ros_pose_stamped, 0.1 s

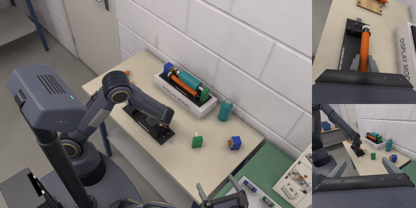R 357 -304 269, 36 88 -30, 92 -39 -2, 110. L 468 191 49, 17 61 -77, 96 6 26, 25. Base. Camera -47 -468 1176, 40 49 -78, 78 -63 1
right_pose: {position: {x: 0.3569, y: -0.3040, z: 0.2695}, orientation: {x: -0.676, y: -0.441, z: -0.487, w: 0.333}}
right_gripper: {position: 0.1100}
left_pose: {position: {x: 0.4680, y: 0.1910, z: 0.0490}, orientation: {x: -0.613, y: -0.714, z: -0.306, w: 0.145}}
left_gripper: {position: 0.0250}
base: {forward: 0.0000, left: 0.0000, turn_left: 0.000}

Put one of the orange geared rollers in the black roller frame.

right_pose: {position: {x: 0.3571, y: -0.3041, z: 0.2694}, orientation: {x: -0.676, y: -0.441, z: -0.487, w: 0.333}}
left_pose: {position: {x: 0.4681, y: 0.1908, z: 0.0446}, orientation: {x: -0.613, y: -0.716, z: -0.302, w: 0.141}}
left_gripper: {position: 0.0137}
base: {forward: 0.0001, left: -0.0002, turn_left: 0.000}
